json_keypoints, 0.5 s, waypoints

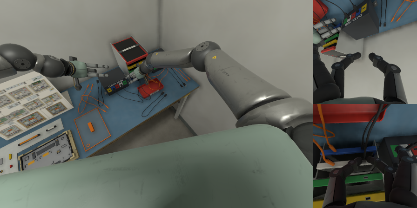R 749 22 94, 50 33 -80, -48 87 6, 9, tips 0 -15 143, 23 77 145, 0 11 145, -23 79 145. L 642 266 294, 65 -15 -75, 22 98 0, 18, tips 0 19 145, 23 -102 129, 0 -17 146, -23 -103 129. Base. Camera 120 -11 755, 47 -9 -88, -19 -98 0
{"right": {"points": [688.8, -17.0, 190.0, 755.6, 9.7, 92.9, 741.7, 35.0, 94.6], "thumb": [0.0, -15.2, 142.8], "index": [23.0, 77.5, 145.0], "middle": [0.0, 11.4, 145.2], "ring": [-23.0, 79.4, 144.6]}, "left": {"points": [565.1, 283.8, 383.8, 646.6, 284.7, 293.7, 638.4, 247.7, 293.8], "thumb": [0.0, 18.7, 145.0], "index": [23.0, -102.3, 128.9], "middle": [0.0, -17.0, 146.2], "ring": [-23.0, -103.0, 128.8]}, "base": [0.0, 0.0, 0.000]}

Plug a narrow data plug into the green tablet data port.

{"right": {"points": [656.4, -25.1, 259.7, 725.0, -3.8, 162.3, 710.8, 24.3, 163.6], "thumb": [0.0, -15.0, 143.4], "index": [23.0, 91.9, 136.9], "middle": [0.0, 14.7, 146.3], "ring": [-23.0, 92.7, 136.5]}, "left": {"points": [564.5, 283.9, 384.2, 646.1, 285.2, 294.1, 637.7, 247.5, 294.3], "thumb": [0.0, 19.0, 145.1], "index": [23.0, -103.1, 128.6], "middle": [0.0, -17.3, 146.3]}, "base": [-0.1, -0.1, 0.000]}
